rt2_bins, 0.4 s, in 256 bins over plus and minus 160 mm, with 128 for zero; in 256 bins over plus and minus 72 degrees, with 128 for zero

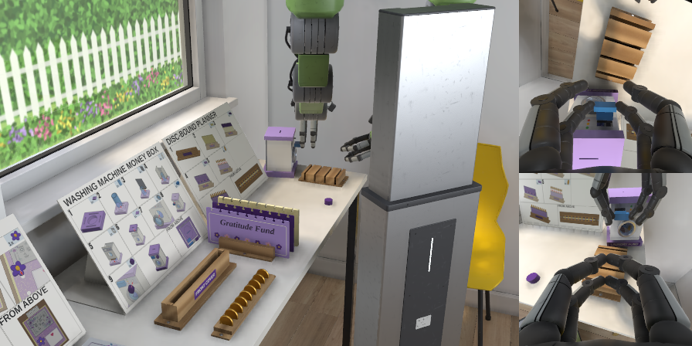R 445 -134 103, 48 78 -41, 85 -53 0, 0, tips 19 -5 146, 18 8 146, -18 5 146, -18 -8 146. L 550 -43 127, -1 0 -100, -85 53 1, 48, tips 19 32 146, 18 -32 147, -18 -24 151, -18 23 150. Base. Camera -1190 886 812, 85 -36 -38, -40 -92 -1

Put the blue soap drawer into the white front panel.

0 128 128 128 128 128 128 255 128 128 128 128 128 128 128 128 128 128 128 128 131 134 130 128 127 128 158 128 128 128 128 128 128 128 128 128 128 128 128 128 128 128
